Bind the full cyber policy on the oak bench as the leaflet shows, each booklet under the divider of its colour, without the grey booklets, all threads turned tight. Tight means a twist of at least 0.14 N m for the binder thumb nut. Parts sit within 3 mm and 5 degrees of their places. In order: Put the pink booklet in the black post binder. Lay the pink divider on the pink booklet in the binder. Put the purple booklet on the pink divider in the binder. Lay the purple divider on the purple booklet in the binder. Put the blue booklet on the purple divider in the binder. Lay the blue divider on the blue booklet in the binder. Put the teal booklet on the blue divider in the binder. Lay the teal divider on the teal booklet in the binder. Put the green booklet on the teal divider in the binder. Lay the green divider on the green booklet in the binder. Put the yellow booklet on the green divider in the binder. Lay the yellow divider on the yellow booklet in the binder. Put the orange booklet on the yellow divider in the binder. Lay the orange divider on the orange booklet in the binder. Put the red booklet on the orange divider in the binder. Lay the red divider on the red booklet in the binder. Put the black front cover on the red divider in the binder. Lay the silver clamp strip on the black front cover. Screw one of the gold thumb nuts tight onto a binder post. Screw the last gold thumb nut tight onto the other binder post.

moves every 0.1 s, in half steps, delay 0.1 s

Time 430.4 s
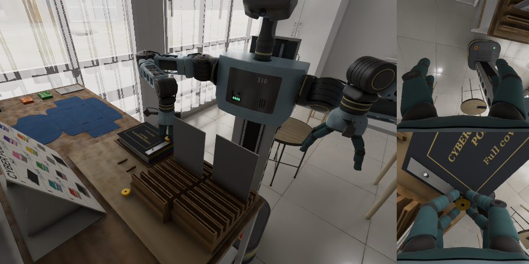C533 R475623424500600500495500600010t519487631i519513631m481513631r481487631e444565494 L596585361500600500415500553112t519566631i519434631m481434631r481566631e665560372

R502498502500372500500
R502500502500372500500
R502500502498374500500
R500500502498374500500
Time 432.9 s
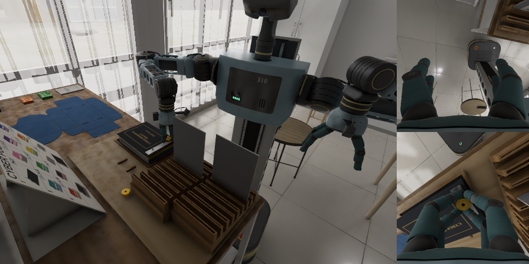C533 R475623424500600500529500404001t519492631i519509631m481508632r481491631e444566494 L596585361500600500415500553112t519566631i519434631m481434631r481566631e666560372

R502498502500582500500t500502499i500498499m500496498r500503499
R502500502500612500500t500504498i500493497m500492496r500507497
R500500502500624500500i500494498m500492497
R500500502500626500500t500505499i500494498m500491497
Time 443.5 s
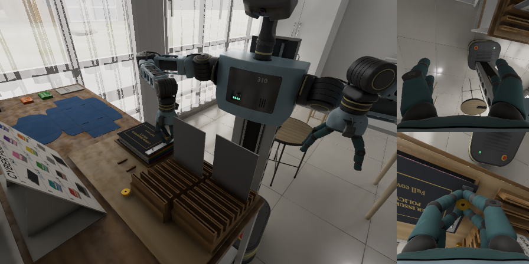C533 R475623424500600500590500456000t519494632i519507631m481507632r481494631e444566494 L596585361500600500415500553112t519566631i519434631m481434631r481566631e666560372

hold
hold
hold
hold
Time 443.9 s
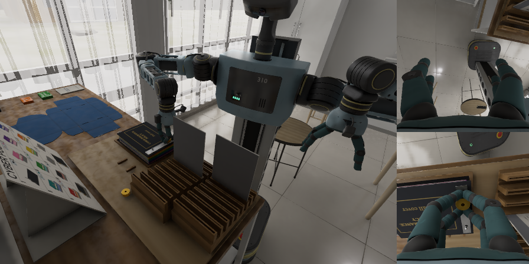C533 R475623424500600500568500426000t519494632i519507631m481506632r481494631e444567494 L596585361500600500415500553112t519566631i519434631m481434631r481566631e666560372

Rt499504498i500495498m500494498r500504498
R500498502500492500500t500502499i500498499m500498499r500501499
R500498502500456500500t500495500i500505500m500505500r500494500
R500500502500414500500t500485499i500517499m500517499r500483500
R502500502500384500500t500485499i500517499m500518499r500483500
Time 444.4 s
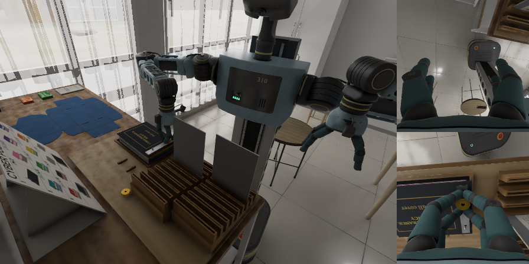C533 R475623424500600500573500432000t519493632i519508632m481507632r481493631e444567494 L596585361500600500415500553112t519566631i519434631m481434631r481566631e666560372

R502500502500374500500t500486500
R502498500498370500500m500507500
R502498498498370500500
R504498496496370500500
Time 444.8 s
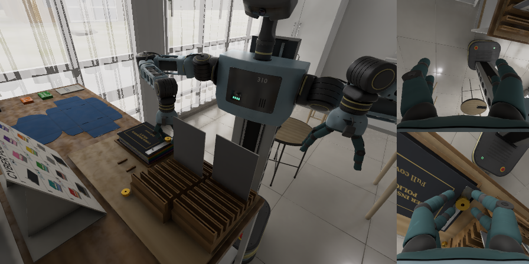C533 R475623424500600500600500498030t519477631i519524631m481524631r481477631e444567494 L596585361500600500415500553112t519566631i519434631m481434631r481566631e666560372

R508500496494370498500
R510500497494370496500
R514498501494370496500e500496498
R514498505496370496500e498492498
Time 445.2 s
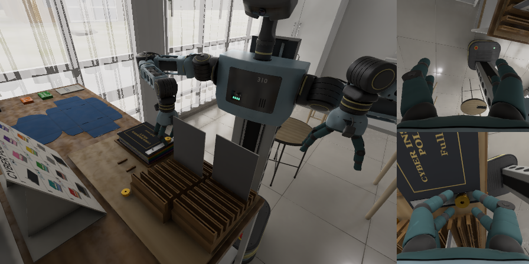C533 R476623423503600498571499570033t519476632i519525631m481525631r481476631e444567494 L596585361500600500415500553112t519566631i519434631m481434631r481566631e666560372

R513498511496370494500
R511498515498368494500
R509498519500368494500
R503498518500370496500
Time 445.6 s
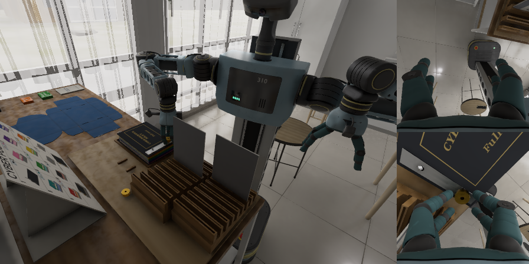C533 R478623424507600500499500600033t519476632i519525631m481525631r481476631e444566494 L596585361500600500415500553112t519566631i519434631m481434631r481566631e666560372

R495498518500370498500
R489498515500370498500
R485500515500370500500
R483500511500370500500
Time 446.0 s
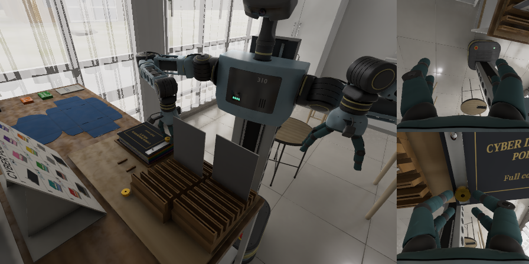C533 R478623427506600506428500569033t519476632i519525631m481525631r481476631e444566494 L596585361500600500415500553112t519566631i519434631m481434631r481566631e666560372

R484500507500376500500
R488500503500414500500
R494500504500456500500
hold
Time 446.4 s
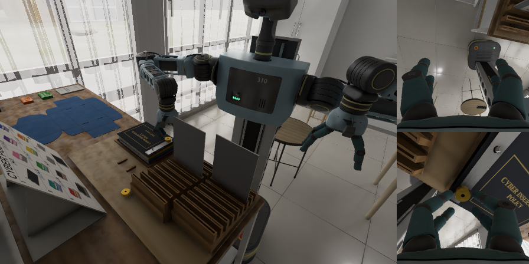C533 R475623429501600508400500504033t519476632i519525631m481525631r481476631e444567494 L596585361500600500415500553112t519566631i519434631m481434631r481566631e666560372

R500498502
hold
Rt500506500i500496501m500495500r500505500
hold
Rt500506499i500496500m500495500r500505500
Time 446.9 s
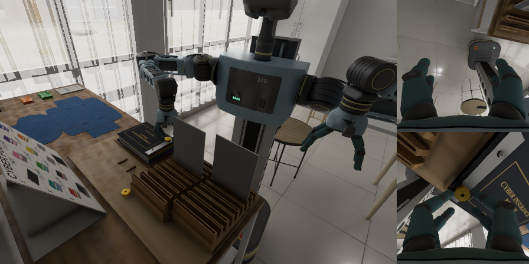C533 R475623429500600508400500498031t519476632i519524631m481524631r481476631e444567494 L596585361500600500415500553112t519566631i519434631m481434631r481566631e666560372

Rt500501500i500494500m500495500r500505500
Ri500494500m500495500r500505500
Ri500499500m500495500r500505500
Rm500495500r500505500
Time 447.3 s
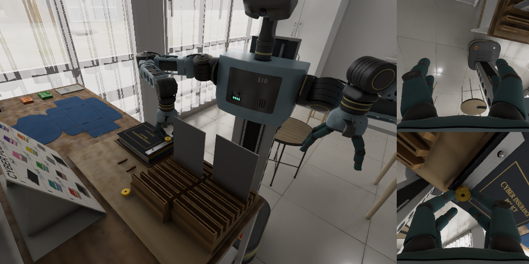C533 R475623429500600508400500498024t519480632i519520632m481518631r481482631e444567494 L596585361500600500415500553112t519566631i519434631m481434631r481566631e666560372

Rm500495500r500505500
Rm500495500r500505500
Rm500495500r500505500
Rm500495500r500505500
